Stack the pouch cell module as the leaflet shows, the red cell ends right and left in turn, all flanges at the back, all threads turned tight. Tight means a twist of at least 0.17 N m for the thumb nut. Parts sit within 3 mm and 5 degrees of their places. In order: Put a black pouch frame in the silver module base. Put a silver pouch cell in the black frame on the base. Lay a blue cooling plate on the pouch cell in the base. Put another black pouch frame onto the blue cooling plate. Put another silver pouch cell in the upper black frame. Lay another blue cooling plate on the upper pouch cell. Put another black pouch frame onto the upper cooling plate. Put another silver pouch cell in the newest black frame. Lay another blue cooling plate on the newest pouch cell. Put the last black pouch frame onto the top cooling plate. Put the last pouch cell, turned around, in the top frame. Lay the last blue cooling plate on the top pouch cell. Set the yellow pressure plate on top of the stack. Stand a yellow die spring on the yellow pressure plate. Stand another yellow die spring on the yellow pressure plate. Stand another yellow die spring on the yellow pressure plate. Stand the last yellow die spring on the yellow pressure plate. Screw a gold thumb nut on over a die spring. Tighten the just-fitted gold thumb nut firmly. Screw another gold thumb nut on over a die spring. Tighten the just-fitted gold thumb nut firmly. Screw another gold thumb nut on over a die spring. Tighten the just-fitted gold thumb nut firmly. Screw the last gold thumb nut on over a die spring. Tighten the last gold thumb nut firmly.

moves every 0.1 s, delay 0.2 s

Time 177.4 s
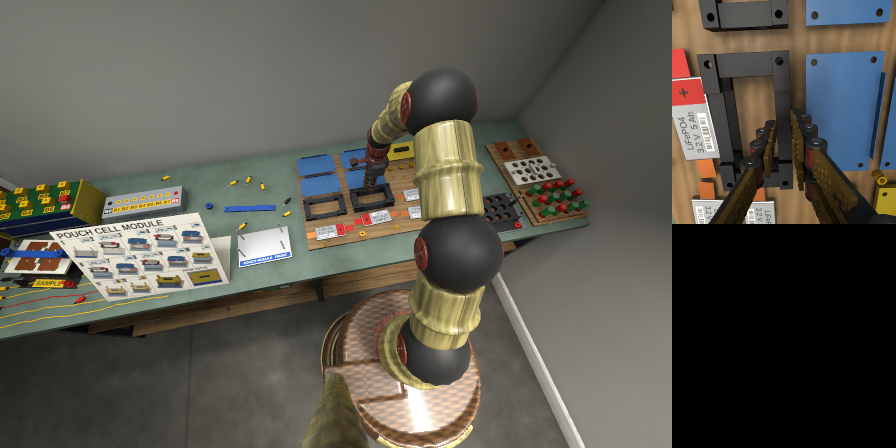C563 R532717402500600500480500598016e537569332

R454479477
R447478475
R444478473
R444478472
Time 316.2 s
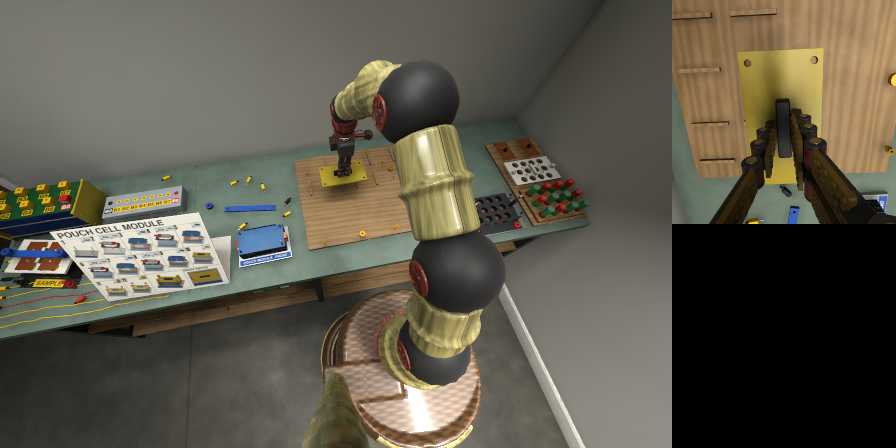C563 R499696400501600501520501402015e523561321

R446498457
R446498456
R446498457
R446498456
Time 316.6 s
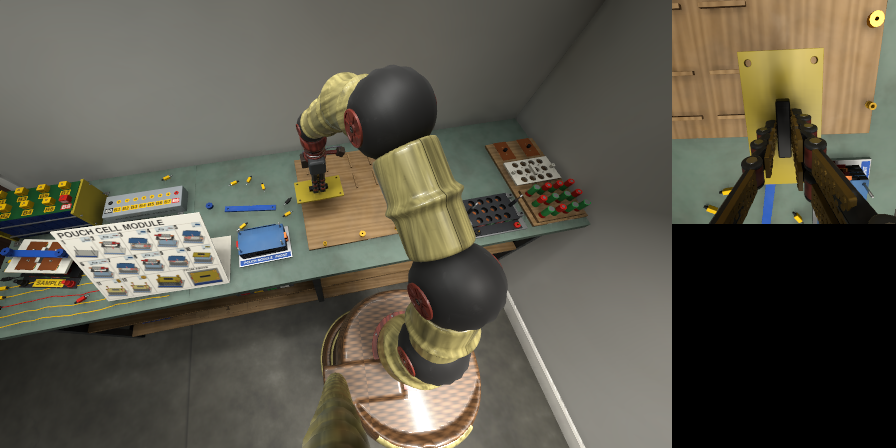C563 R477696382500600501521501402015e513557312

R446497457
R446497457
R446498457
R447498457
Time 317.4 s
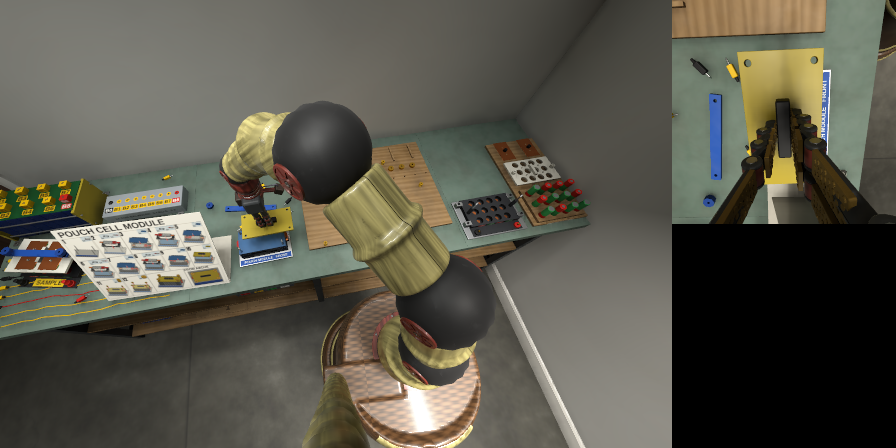C563 R434697349501600501521500402015e493557297

R492516493
R498514498
R500507499
hold
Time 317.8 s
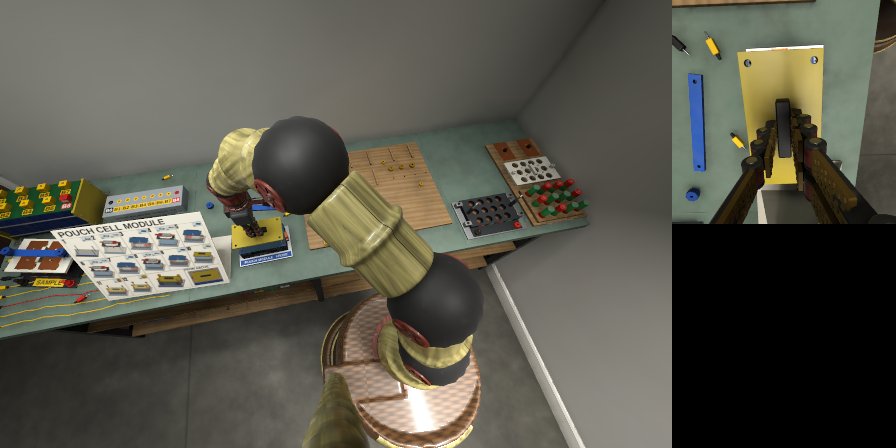C563 R429703345500600500521500402015e489561297

hold
hold
hold
R501498500
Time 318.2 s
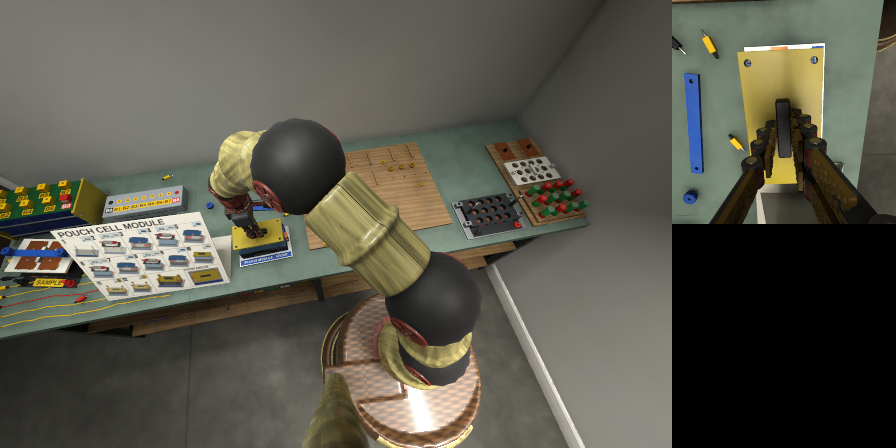C563 R429704345500600500521500402015e488562297

R502498501
R503498501
R503497500
hold
hold
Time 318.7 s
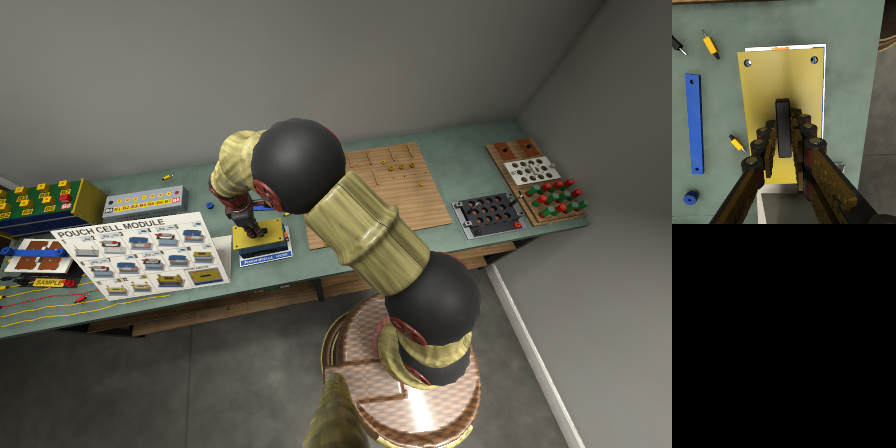C563 R430704345500600500521500402015e489562297

hold
R501498500
R501500500
R501501499
R501502499
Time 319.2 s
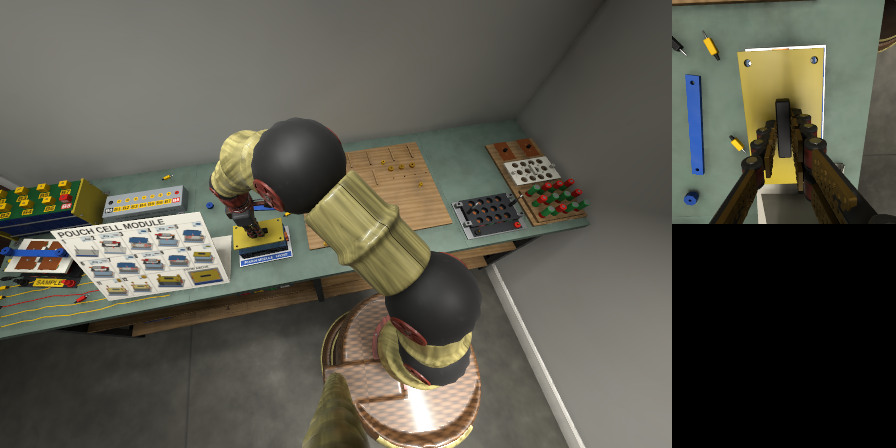C563 R430704346500600500521500402015e488562298

R501502499
R502502499
R502502499
R501502499
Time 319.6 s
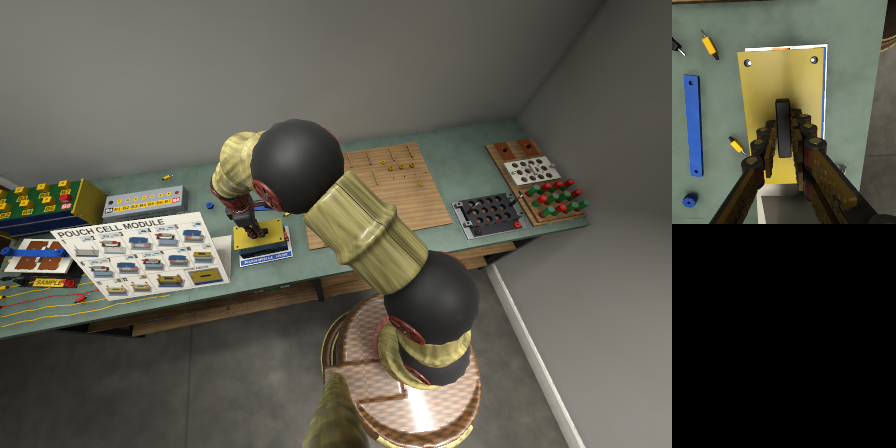C563 R430706346500600500521500402015e488563298

R501502499
hold
hold
hold
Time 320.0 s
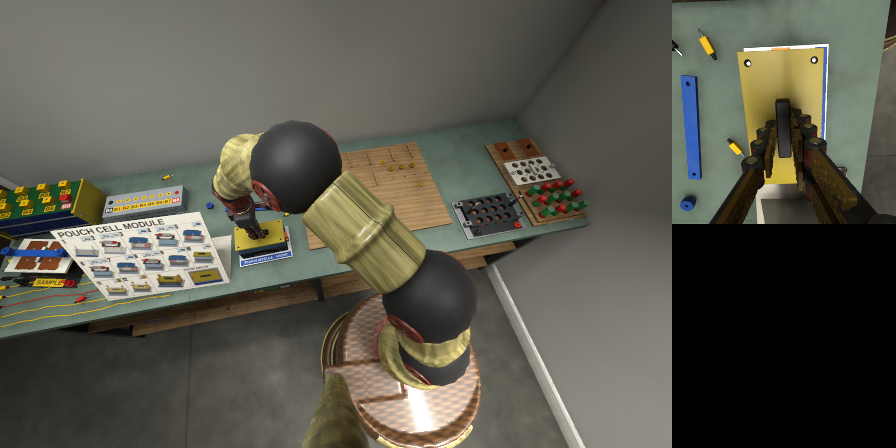C563 R430708346500600500521500402015e487564299

hold
hold
R501497499
R501497498
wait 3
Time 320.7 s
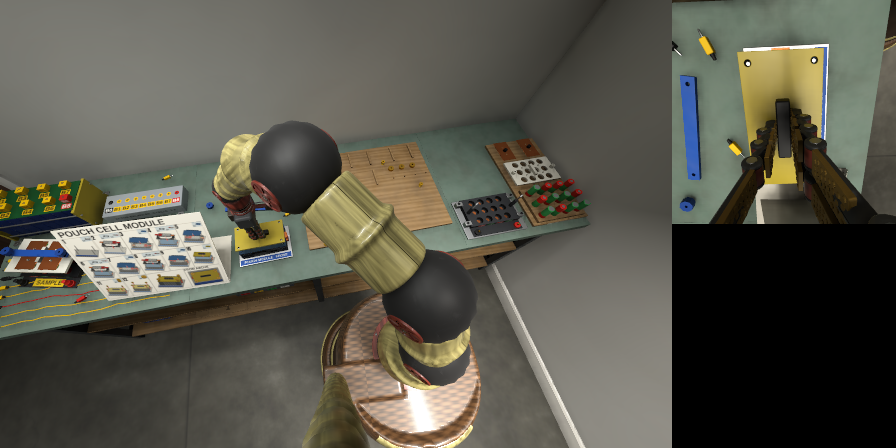C563 R430708345500600500521500402015e487564298

R501502499
R501508499
R501511499
R501510499
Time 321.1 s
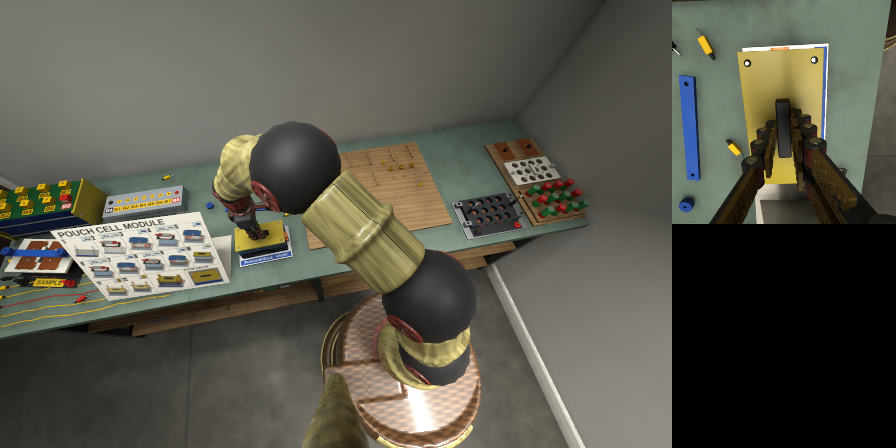C563 R430710345500600500521500402015e486565299

R501508499
R502506499
R502502499
hold
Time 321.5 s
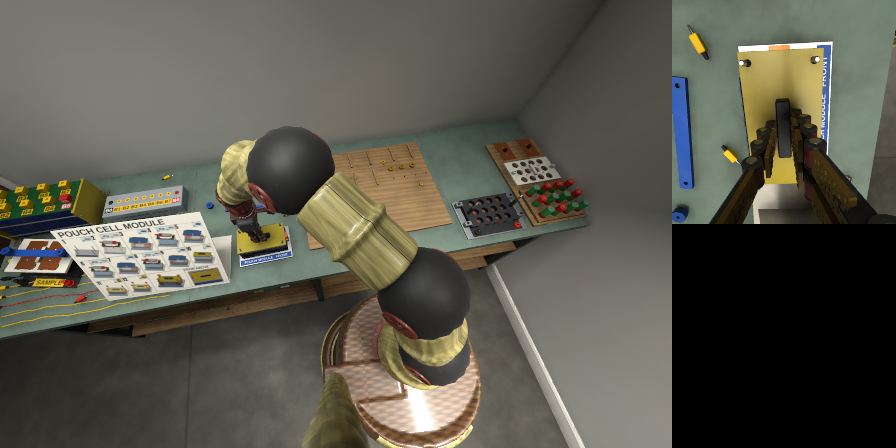C563 R430715345500600500521500402015e485567300

R501498499
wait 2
R503498500
R505498500
R507498500
R509498501
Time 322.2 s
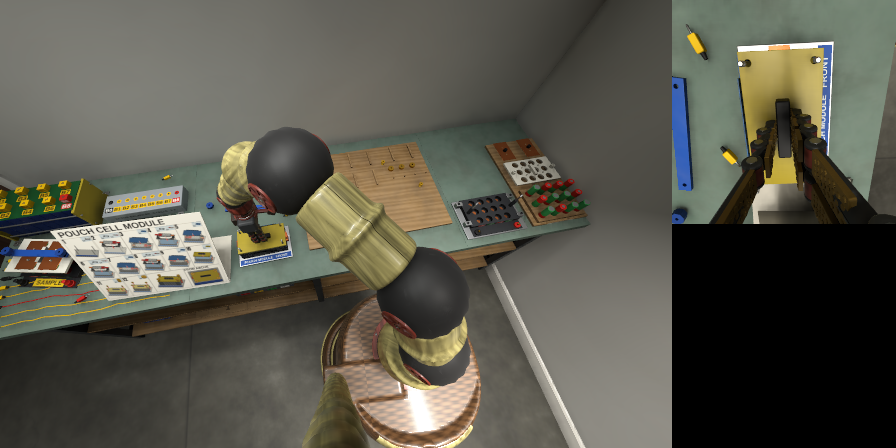C563 R430715345500600500521500402015e485567301

R511498501
R513498501
R515498501
R514499501
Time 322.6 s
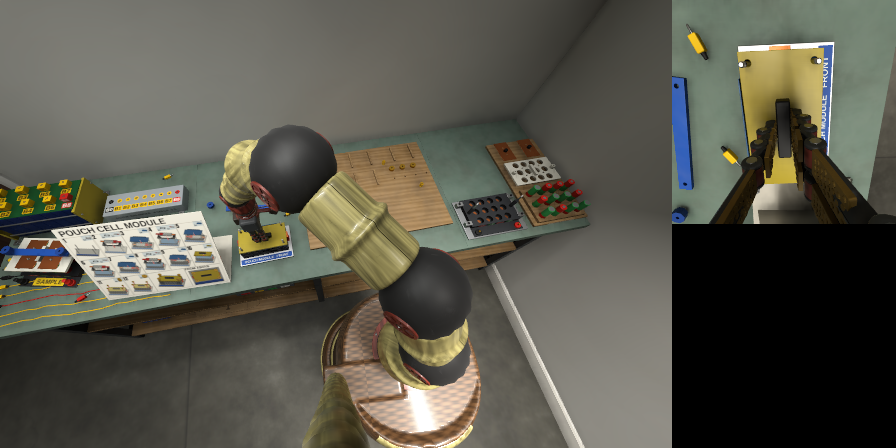C563 R432715346499600500521500402015e488566301

R512499501
R511499500
R512499500
R514499501
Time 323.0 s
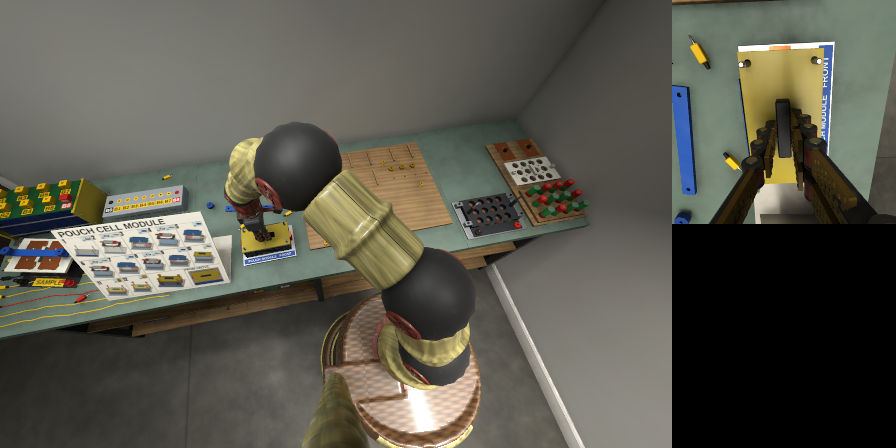C563 R434715347498600500520500402015e489566301

R515499501
R513499500
R512499500
R511499500
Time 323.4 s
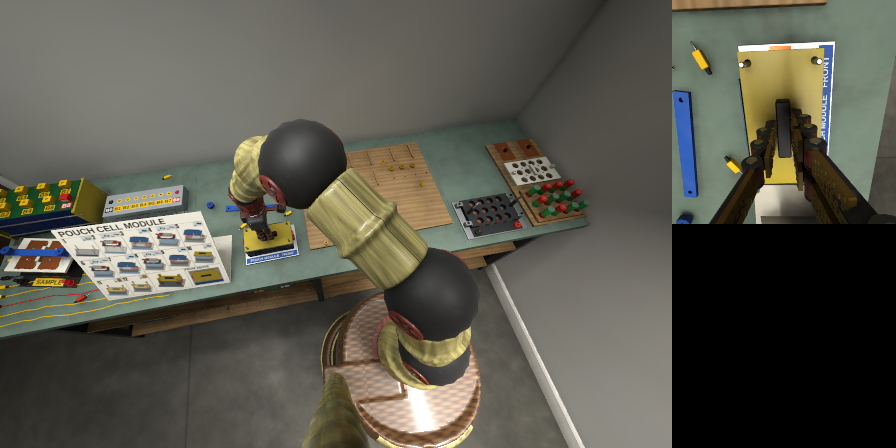C563 R437715347498600500520500402015e490565302

R512499500
R513499500
hold
hold
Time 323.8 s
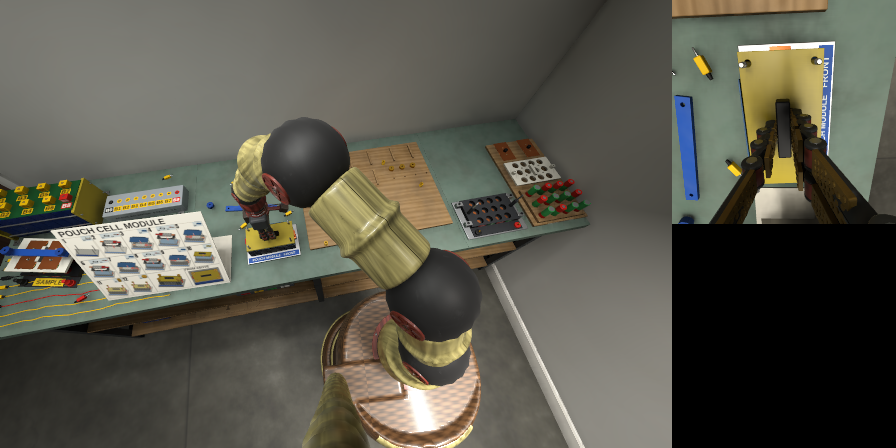C563 R439715348498600500520500402015e492565302

hold
R505499498
R503499498
R502499498
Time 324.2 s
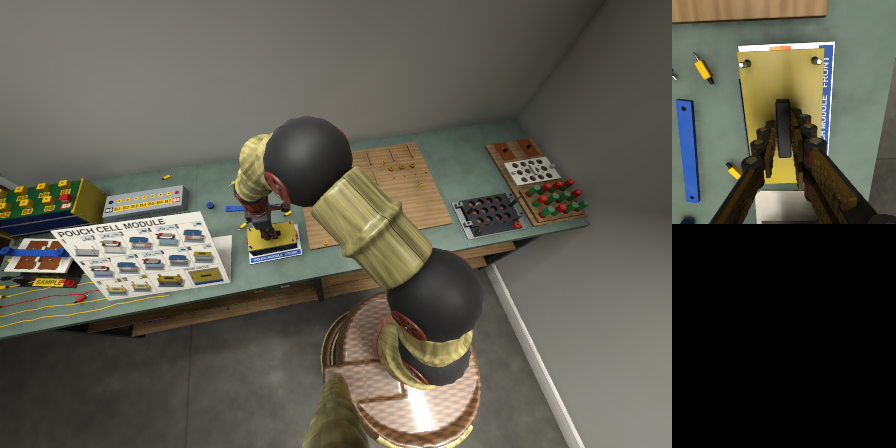C563 R439715348498600500520500402015e491565302

R502500498500499498510
R502500498500499498508
hold
hold
